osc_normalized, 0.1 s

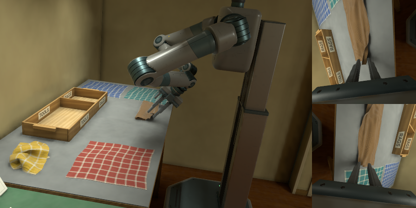R 397 -132 45, 61 0 -79, 79 0 61, 28. L 400 110 45, 61 -1 -79, -79 1 -61, 28. Base. Camera 254 1526 604, 9 -94 -34, -99 -13 10

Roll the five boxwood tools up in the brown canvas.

[0.011, 0.002, 0.020, 0.001, 0.037, 0.000, 0.57, 0.011, -0.001, 0.020, 0.000, 0.038, 0.001, 0.57, 0.000, 0.000, 0.000]
